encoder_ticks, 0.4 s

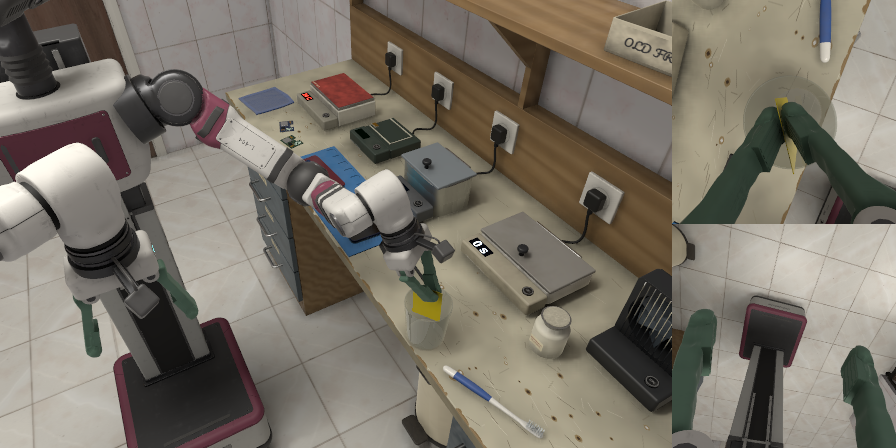R joints 103 0 20 -157 115 -152, 525 52 326, 0 0 -100, 0 -100 0, 100. L joints 29 43 90 26 -99 35, 516 489 127, 33 27 -90, 54 -84 -5, 0. Torso joints 740. Camera 974 120 808, -68 30 -67, 44 89 -5
3219,2042,2275,256,3358,323,100,2374,2532,3067,2342,922,2450,0,740

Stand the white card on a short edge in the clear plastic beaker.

3218,2042,2278,256,3359,323,100,2344,2491,3026,2299,992,2434,0,740
